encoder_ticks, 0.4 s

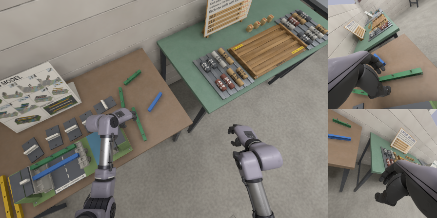R joints -25 20 128 10 -65 14, 350 -330 209, 0 0 -100, 100 0 0, 33, tips 15 23 124, 23 71 126, 5 71 125, -11 40 66, -27 38 59. L joints 1 0 100 27 -75 -47, 449 192 131, 0 0 -100, -69 72 0, 45, tips 15 -17 124, 23 -77 125, 5 -77 125, -11 -40 66, -27 -38 59. Torso joints 698. Base. Head 0 69. Camera 216 0 935, 36 0 -93, 0 -100 0
1762,2280,3505,2167,1312,2205,33,15,23,124,23,71,126,5,71,125,-11,40,66,-27,38,59,2055,2046,3187,2350,1193,1509,45,15,-17,124,23,-77,125,5,-77,125,-11,-40,66,-27,-38,59,698,0,0,2048,2047,2830

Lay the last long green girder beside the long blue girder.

1762,2281,3505,2169,1312,2206,33,15,23,124,23,71,126,5,70,125,-12,41,65,-27,38,59,2159,2018,2980,2398,1194,1293,45,15,-17,124,23,-77,125,5,-77,125,-12,-40,65,-27,-38,59,698,0,0,2048,2046,2830
